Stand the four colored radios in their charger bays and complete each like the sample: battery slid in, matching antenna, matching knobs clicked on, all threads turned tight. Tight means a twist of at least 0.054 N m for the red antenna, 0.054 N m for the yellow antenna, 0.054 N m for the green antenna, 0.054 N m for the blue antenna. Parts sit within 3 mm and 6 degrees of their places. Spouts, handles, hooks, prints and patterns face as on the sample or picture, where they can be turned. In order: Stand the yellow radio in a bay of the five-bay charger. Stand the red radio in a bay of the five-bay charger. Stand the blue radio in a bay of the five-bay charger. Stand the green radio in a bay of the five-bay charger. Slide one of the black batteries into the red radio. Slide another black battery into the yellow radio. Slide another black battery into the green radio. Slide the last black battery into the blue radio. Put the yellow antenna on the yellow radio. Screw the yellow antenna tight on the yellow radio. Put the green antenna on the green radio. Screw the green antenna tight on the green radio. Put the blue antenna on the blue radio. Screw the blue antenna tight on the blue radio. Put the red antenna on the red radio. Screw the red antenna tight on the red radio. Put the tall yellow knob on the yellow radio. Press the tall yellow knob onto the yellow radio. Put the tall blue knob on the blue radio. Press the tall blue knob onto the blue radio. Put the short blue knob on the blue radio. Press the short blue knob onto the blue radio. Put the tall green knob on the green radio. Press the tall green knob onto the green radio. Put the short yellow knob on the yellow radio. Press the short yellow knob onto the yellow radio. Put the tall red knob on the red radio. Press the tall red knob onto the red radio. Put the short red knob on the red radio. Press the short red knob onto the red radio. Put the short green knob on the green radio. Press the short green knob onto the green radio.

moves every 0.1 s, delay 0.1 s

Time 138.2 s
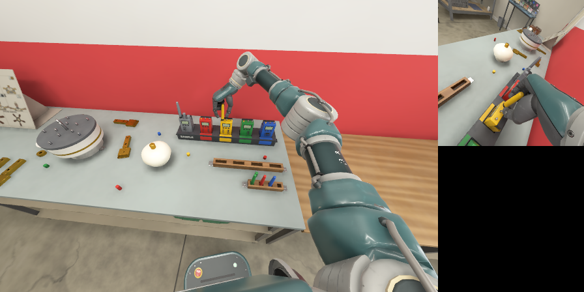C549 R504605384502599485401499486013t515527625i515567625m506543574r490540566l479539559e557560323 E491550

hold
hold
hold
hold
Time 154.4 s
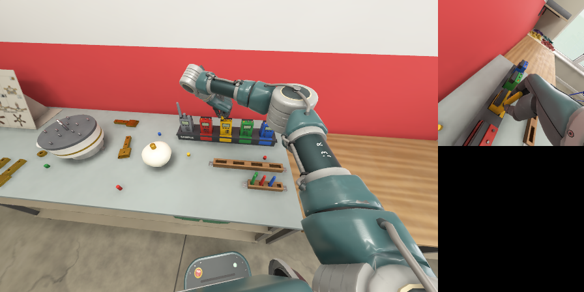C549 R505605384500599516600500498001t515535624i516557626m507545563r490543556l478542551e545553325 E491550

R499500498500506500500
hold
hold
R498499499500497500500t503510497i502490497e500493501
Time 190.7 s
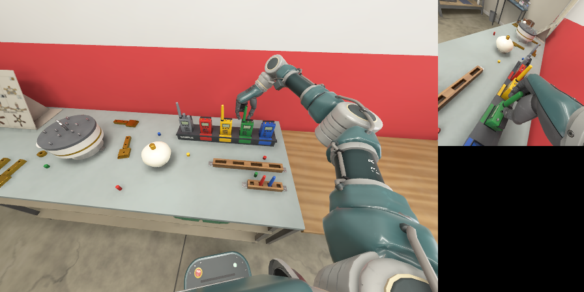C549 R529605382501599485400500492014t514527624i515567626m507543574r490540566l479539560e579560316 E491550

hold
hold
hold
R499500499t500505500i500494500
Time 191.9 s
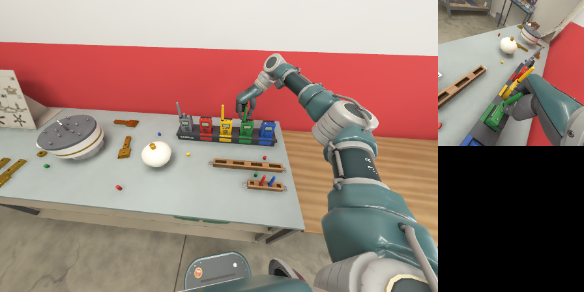C549 R529605382502599485400501491002t515533625i516558626m507544574r490540566l479539560e577560317 E491550

R501501499500538500500i503485494m500500497r500500497l501500497e539502477
R501501498501545500500m500500497r500500497
R501500498501548500500m500500497r500500497l501501497
R501500498501546501500m500500497r500500497
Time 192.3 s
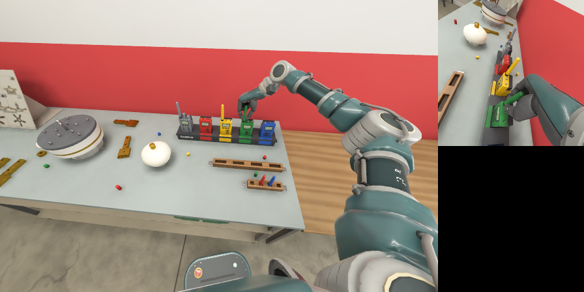C549 R529605382493599486413501549001t514535624i517558625m507544570r490540562l479539556e592560309 E491550

R500500499501542501500m500500497r500500497l500500498e520488483
R500500498501540500500t503514495m500500497r500501497l500500498
R500500498500540500500
R500500498500540500500m500500497r500501498l500501498
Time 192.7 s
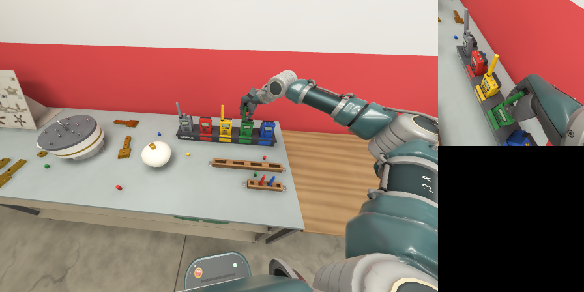C549 R530606382487599494457500590001t514535624i517558625m507544566r490541558l479540553e601556301 E491550

R499500498500543500500
R499500498501547500500
R499500498501550500500t504514495m500501499r499501499l500501499
R498500498500551500500
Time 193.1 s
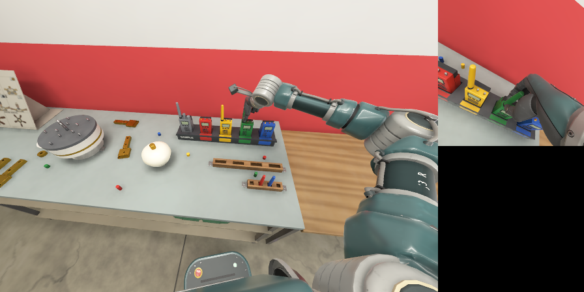C549 R530606382485599503519500598001t515535624i517557625m507544564r490541557l479541552e599555303 E491550

R498500498500552500500
R498500498500552500500r500501499
R498500497500552500500e457502525
R497500497500552500500e453494524
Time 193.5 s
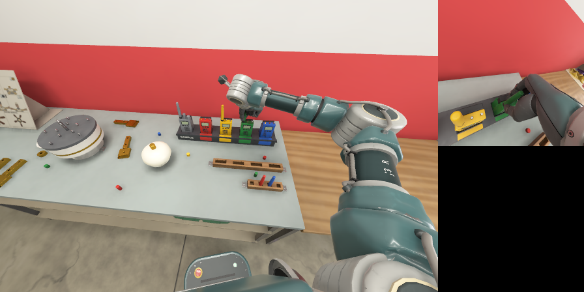C549 R530606382491599513581500559001t515535624i517557625m507545563r490542556l478541551e586557313 E491550

R497500498500548500500e456484520
R497499498499540500500
R498499498499527500500
R499499498500512500500
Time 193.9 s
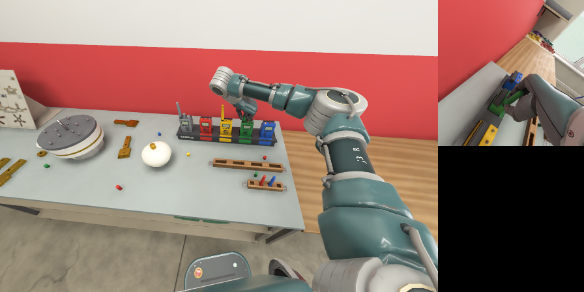C549 R530606382500599516600499504001t515535624i517557625m507545563r490543556l478541551e569553321 E491550

R500499498500503500500
hold
hold
Rt504514496
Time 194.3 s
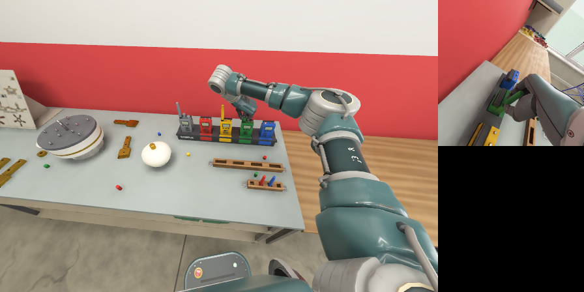C549 R530606381502599516600500493001t515535624i517557625m507545563r490543556l478541551e566554322 E491550

R499499499500498500500t502507498i500493498
R499499499500494500500t499500500i500501500
R500499499500485500500t500499500
R500499499500475500500t500498500i500501500
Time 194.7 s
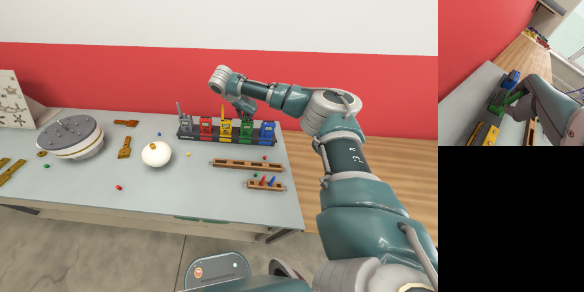C549 R530606382501599516600500500003t515534624i517559626m507545563r490543556l478541551e567554322 E491550

R501499500500462500500t500498500i500501500
R501500500500451500500t500497500i500503500
R501500499500445500500t499495500i499507500m500499504r500498503l501498502
R501499500500444500500m500500506r500498506l501498505
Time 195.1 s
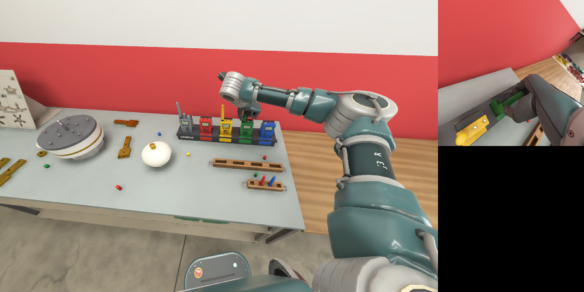C549 R530606382492599513583500556007t515531624i517561626m507545563r490542556l478541551e580553316 E491550

R500498501500444500500m500500506r500499505l500498505
R499499501500445500500t500499500i499501499m500501504r500500503
R499499500500450500500m500500502r500500502l500500502
R499499500500455501500i499500500m500500502r500500502l501500502
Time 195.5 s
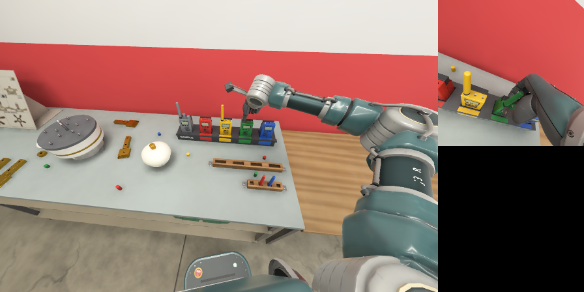C549 R529606382486599502517500599013t515527624i516566625m507545570r490541562l478539556e597554305 E491550

R499499500500458501500m499500502r500500502
R499499501500461501500m499500502r500500502l500500502
R499499501500463501500m500500502r500500502
R498498501500463500500r500500502
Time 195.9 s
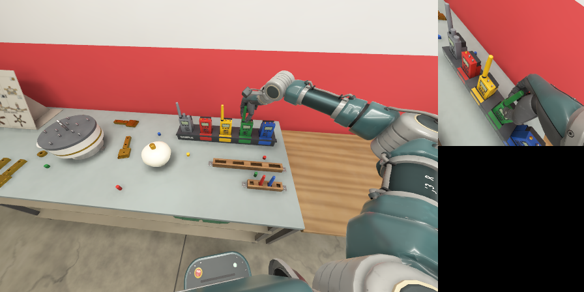C549 R529606382487599493459501591013t515527624i515567626m506544572r490541564l478539559e602555301 E491550

R498499500500461500500e488491512
R498499500501460500500m500499501e481499517
R498497500501456500500e472516522
R498501497499450500500
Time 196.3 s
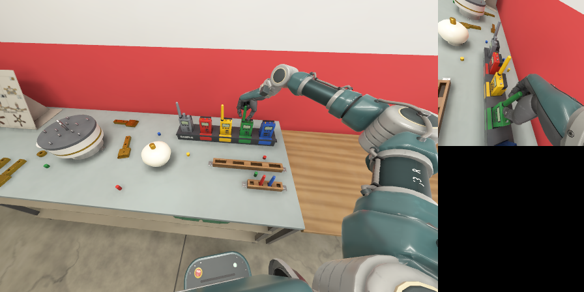C549 R529605383492599488416500555013t515527624i515567626m507544574r490541566l478539559e597554305 E491550

R497500498499450500500
R497499498500457500500
R497498497500471500500
R499498497500486500500
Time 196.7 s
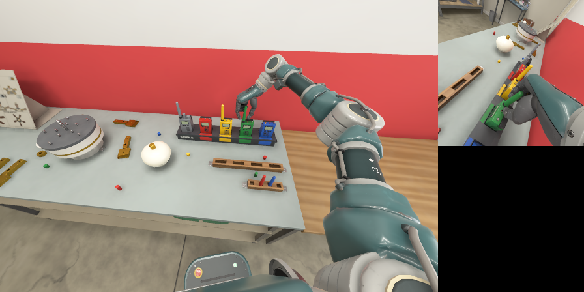C549 R529605382501599484400500493013t515527624i515567626m507543574r490541566l478539559e579559316 E491550

hold
hold
hold
R498499499501501499500t500504500i500494500
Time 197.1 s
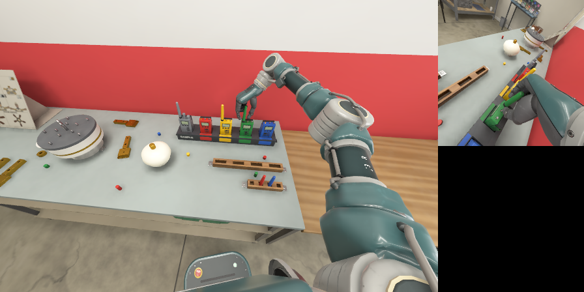C549 R529605382502599484401500486013t515527624i515567626m507543574r490541566l478539559e574559319 E491550

hold
R499499499t500504500i500494500
Rt500503500i501494500
Rt500503500i501494500
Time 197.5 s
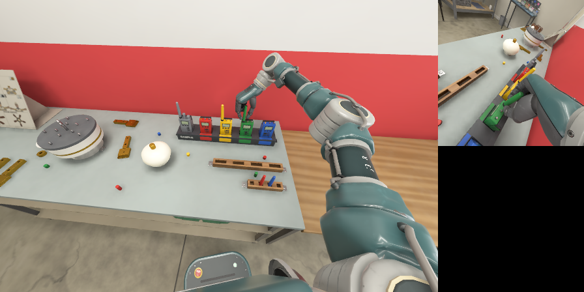C549 R529605382502599485401500486006t515531624i515560626m507543574r490541566l478539559e575559318 E491550

R499500498500502499500t500503500i501494500
R500500498500508500500t500499500i500497499
R501501498500517500500t500505498i501492497r500500499
R501501499500528500500t501512496i502487495m500500497r500500497l501501498e532500483
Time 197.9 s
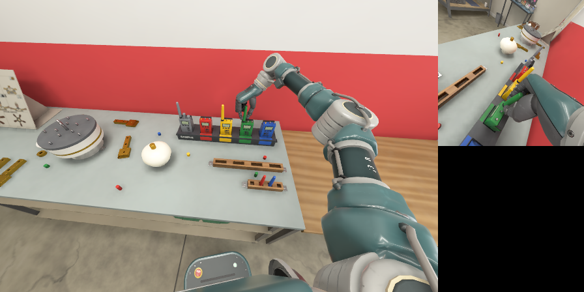C549 R529605382501599485400501494003t515531624i516557626m506543574r490541566l478539559e577559318 E491550

R501501499501538500500t502517495i503485494
R502501499501545500500m500500497r500500497l501501497
R502500498501548500500t503515495m500500497r500500497
R501500498501546501500t503514496i502484494m500500497l500500498
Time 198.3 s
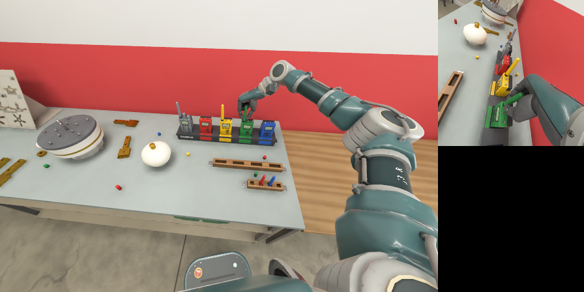C549 R529605383494599487413501549001t514534624i517556626m506543571r490541562l479540556e592559309 E491550

R500500498501543501500m500500497r500500497l500500498
R500501498500540500500e513488488
R500501498500540500500m500500497r500501497l500501498
R500500497501540500500
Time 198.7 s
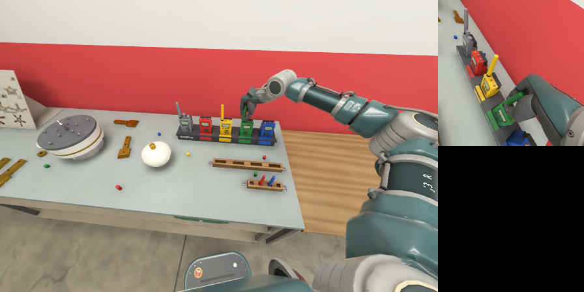C549 R529605383488599493450500587001t514534624i517556626m507543567r490541560l479540554e601555302 E491550

R499500497501542500500t503514495m500500497r500501498l500501498
R499500498500545500500
R498500498500548501500t504514495m500501498r499501498l500501498
R498500498501550500500
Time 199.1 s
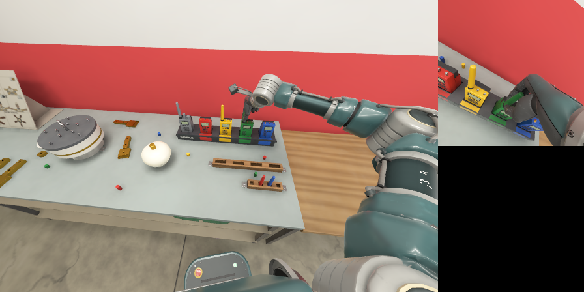C549 R530606382485599503518500598001t514533624i517556626m507544564r490542557l478541552e599553303 E491550

R498500497501552500500
R497500497500553500500e458503528
R497500498500552500500
R497500498499552500500e453500524
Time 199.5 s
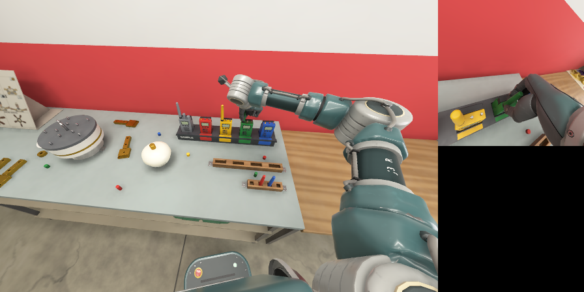C549 R530606382491599514580499560002t515533624i517556626m507544563r490542556l478542551e586555313 E491550

R497500497499548500500
R496500497499541500500
R497500498500529500500
R498500498500514500500
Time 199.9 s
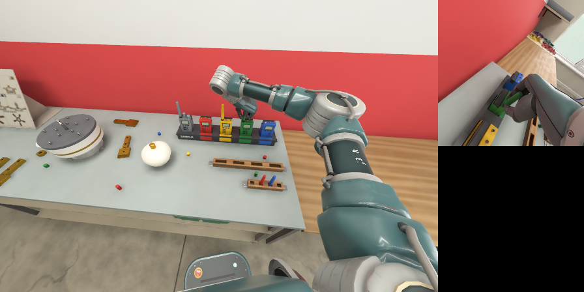C549 R530605382501599517600499500002t515533624i517556626m507544563r490542556l478542551e569555321 E491550

hold
Re495471502
hold
Rt505515495i502485494r500501500
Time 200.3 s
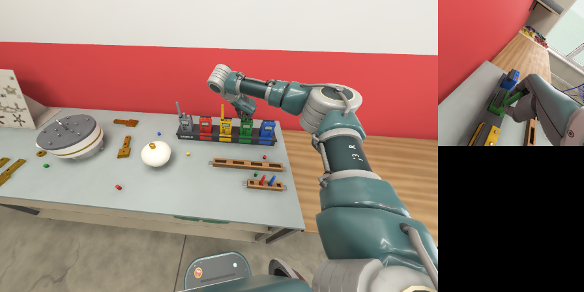C549 R529605382502599517600499493002t515533624i517556626m507544563r490542556l478542551e565552322 E491550

hold
hold
R500500499500498500500t502508498i500492497
R499500499500495500500t499500500i499500500r500499500e502492499
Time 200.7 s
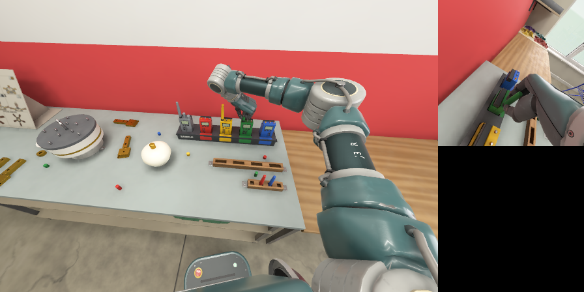C549 R529605382502599516600499494002t516533624i518556626m507544563r490543556l478542551e565548322 E491550

R499499499500486500500t500499500i500501500e510487496
R500499499500475500500t500498500i500501500
R501500499499461500500t500498500i500501500e533492487
R501499500499450500500t500497500i500502500
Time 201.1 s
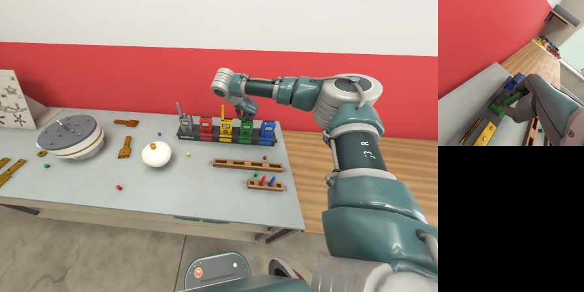C549 R530606382498599516598499521005t515531624i517558626m507544563r490542556l478542551e570545320 E491550

R501499500500445500500t500494500i499510499m500500503r500500503l500498503
R501498500500445500500t500496500i499510498m500499504r500499503l500499503
R500498500500444500500t500499500i499506499m500498505r500499507l501498506
R499498501500445500500i499501500m500499507l501500504
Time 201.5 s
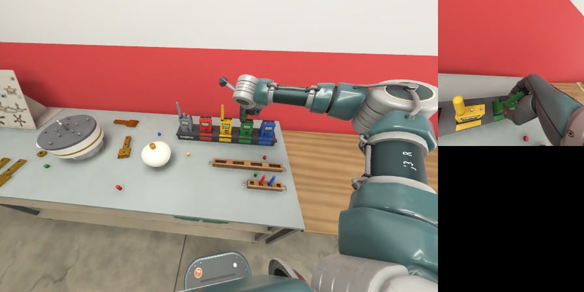C549 R530606382488599509562500578013t515526624i516566625m507544566r490542558l478541553e588544311 E491550

R500499501500450500500m500500506l500500503e527504478
R500499501500456500500m500501504r500500502l500500502
R499499501500459500500r500500502
R499499501500462501500m500500502r500500502
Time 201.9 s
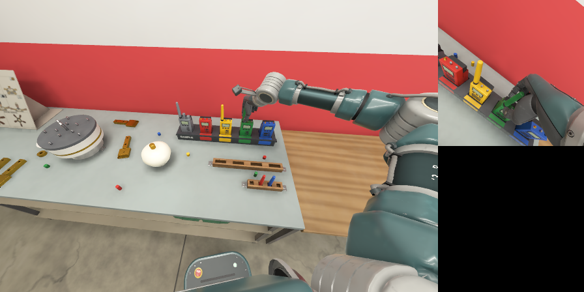C549 R529605382486599498486501599013t515527624i515568625m507543573r490541564l478540558e600546303 E491550

R499499501500463501500l501500501
R499498500500463500500
R499499500500462500500l500499501
R497499499500461500500l500499501
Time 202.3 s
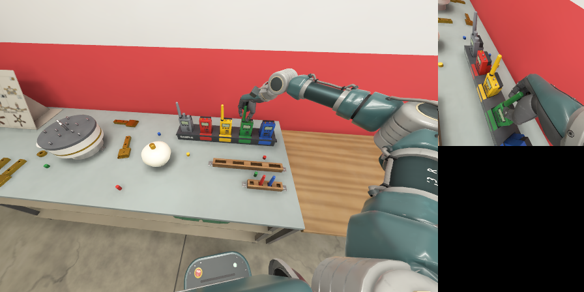C549 R529605383489599490437501578013t515527624i515567625m507543574r490541566l479540559e600550303 E491550

R497499499500457500500e473527521
R497499499500450500500
R498501498500450500500
R497499498500456500500
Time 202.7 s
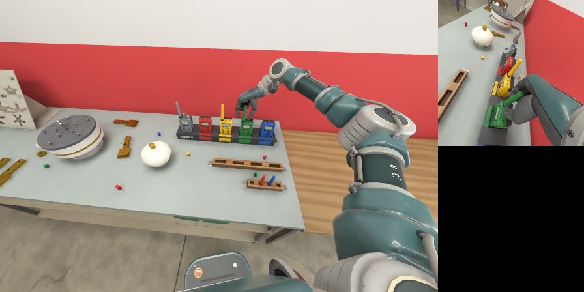C549 R529605383497599485403500523013t515527624i515567625m507543574r490541566l478539560e589558311 E491550

R498499497500469499500
R499498497500485499500
hold
hold
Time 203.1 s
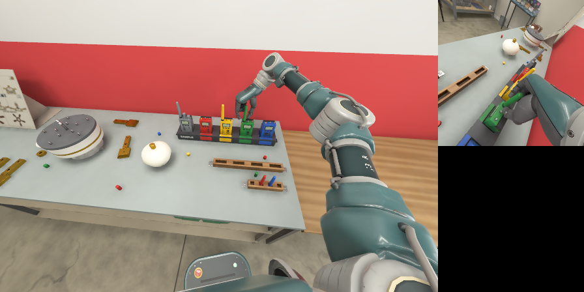C549 R529605382502599485401500487013t515527624i515567625m507543574r490541566l478539560e575559318 E491550

hold
Rt500503500i500496500
R500499499
Rt500503500i500496500
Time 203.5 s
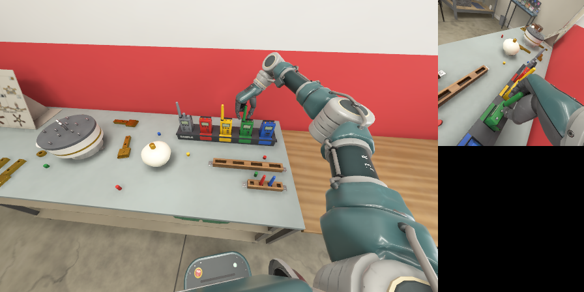C549 R529605382503599485401501486010t515529624i515566625m507543574r490541566l478539560e574558319 E491550

Rt500503500i500496500
R499500498500501500500i500496500
Rt500503500i501496500
Rt500503500i501496500
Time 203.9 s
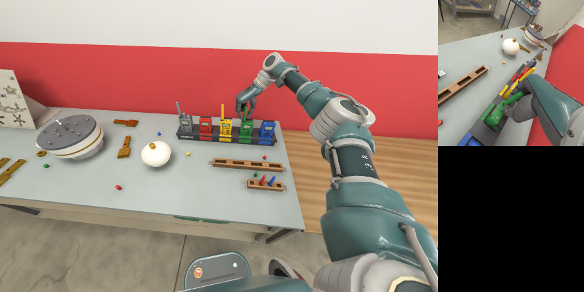C549 R529605382503599485401501487005t515532624i515561625m507543574r490541566l478539560e575558319 E491550

R499500498500502500500t500503500i501496500
R500500498500508500500t500501500i500501500
R500501498501516500500t501509497i501490496m500500499r500500499l501500499
R501501499501528500500t502520492i503480491m500500497r500500497l501500497
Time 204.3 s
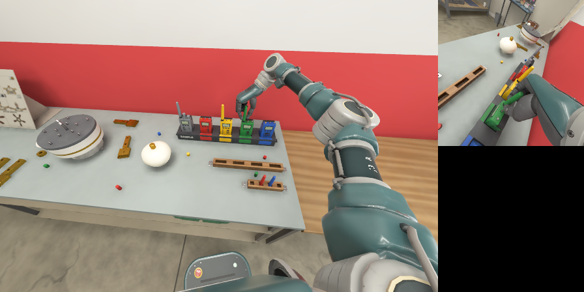C549 R529605382502599484400501495003t515534624i516560626m507543575r490541566l478539560e577559318 E491550

R501500499501538500500t503527488i505472487e540498477
R501499499501544500500i505474487m500500497r500500497l501500497
R501499498501546501500m500500497r500500497l501500497
R501500498501545501500i505474487m500500497
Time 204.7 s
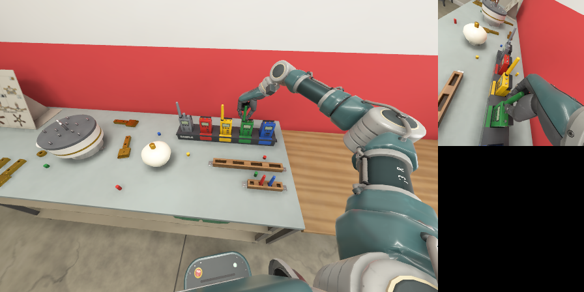C549 R529605382495599486409501541000t515536623i516558625m507543572r490541563l479539557e592558309 E491550

R500499498501542501500t504525489m500500497r500500497l500500498
R500499499500540500500m500500497l500500498
R500500499500539500500m500500497r500501497
R500500498500539500500
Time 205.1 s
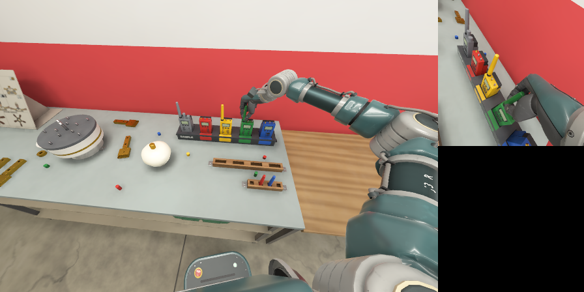C549 R530605383487599493456500590000t515536623i516557625m507543567r490540559l479539553e601555302 E491550

R499500498500540500500m500500497l500501499
R499500498501544500500
R499499498501548500500m500501498r499501499l500501499
R499499498501552501500e473498523
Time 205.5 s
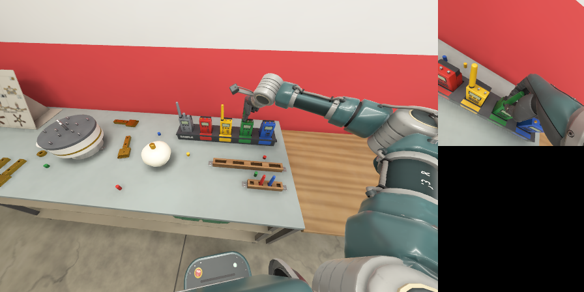C549 R530605382485599503515500599000t515536623i516557625m507544564r490541557l479540552e600553303 E491550

R498499498500555501500
R498499498500551500500t505526489m500501499r500501499l500501499
R498499498500542499500
R499499498500527499500e477500513
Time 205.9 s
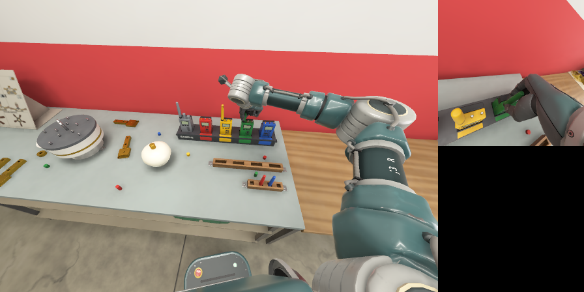C549 R530606382490599513578500563000t514536623i516557625m507545563r490542556l478541551e587554313 E491550

R499499498500512500500
hold
hold
R499500499500502500500
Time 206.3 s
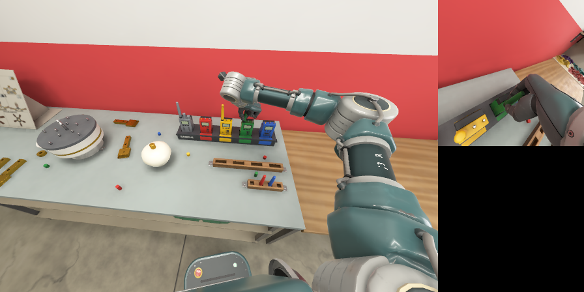C549 R530605382493599514587499549000t513536623i516557625m507545563r490543556l478541551e581554316 E491550

R498500499500510500500
R498500498500519500500
R498500498500523500500t509526489i505475488e478500510
R499500498500524500500e478492510
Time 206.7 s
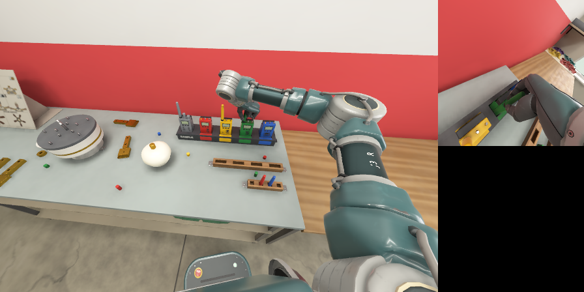C549 R530605382495599515595500532000t511536623i516557625m507545563r490543556l478541551e577554318 E491550

R499499498500525500500
R499499498500523500500
R499499499500514500500
Rt513526488
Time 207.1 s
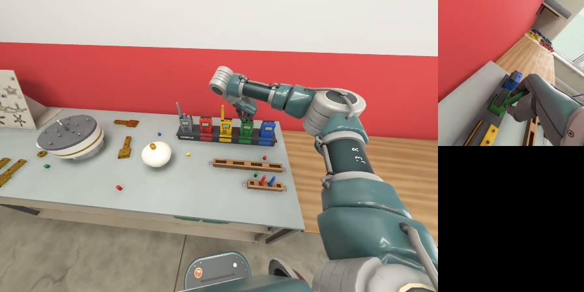C549 R530606382500599516600500499000t510536623i516557625m507545563r490543556l478541551e568554321 E491550

R500499498500501500500
hold
Rt510520492i503481492e495482500
R499499499t504507498i501493498
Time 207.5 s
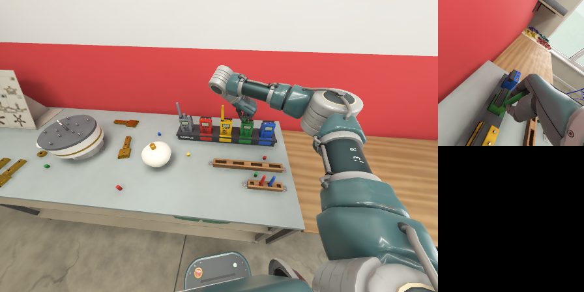C549 R530606382500599516600500498000t510536623i516557625m507545563r490543556l478541551e567554321 E491550

Rt500499500i500501500
Rt500499500i500501500e494475501
R499497499t501499500i500502500
R499485499t501498500i500502500e496473499
R499473498t501494500i499506500m500500502r500499501l500499501e496472498
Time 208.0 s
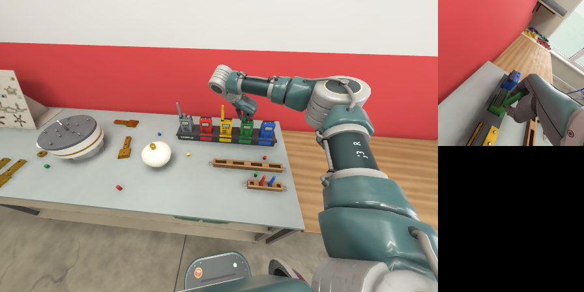C549 R530605382501599516600500497004t510533623i516560625m507545563r490543556l478541551e566547322 E491550

R499458498t502493501i499508500r500497503l501498503e496469497
R499454497500498500500t503494501i499506500m499499507r500498506l501498505e499475496
R500461496499487500500t504497501m500497506r500499504e511480492
R502473493499475500500m500499506r500500503e524484488
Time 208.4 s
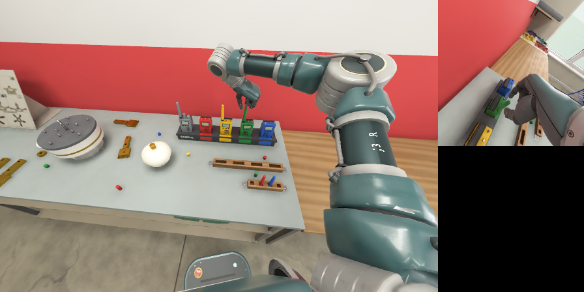C549 R530588381500599516600500500014t513526624i515567625m506544567r490540561l479539555e566535320 E491550

R505485487499467499500m500500505r500500502l500500502
R506493481499464499500r500500502
R506501478499463499500r500500502l500500502
R507506478499463499500r500500502e544505474
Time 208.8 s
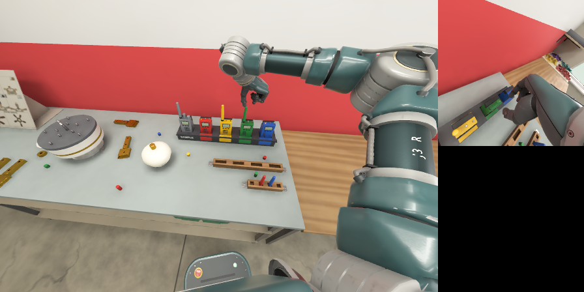C549 R532583376494599513588499547015t515526624i515568625m507543573r490540563l478539557e580530313 E491550

R507509479499463499500m500500501r500500502l501500502e542507472
R506509479499463499500r500500502
R506509479499464499500
R506509478499464499500
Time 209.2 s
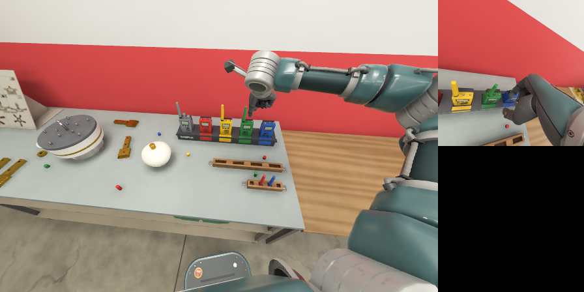C549 R535587367490599507551499586015t515526624i515568625m507543574r490540566l479539559e597533302 E491550

R506509478499463498500
R506509478499463498500
R506509479500463498500e526514466
R506509479500463499500e521511468
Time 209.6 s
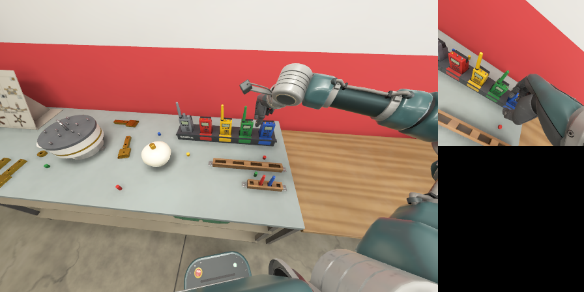C549 R537591358491600500500500600015t515526624i515568625m507543574r490540566l479539560e611541289 E491550

R506509479500463499500
R506509478500463499500
R506509478501463499500
R506509478501463498500
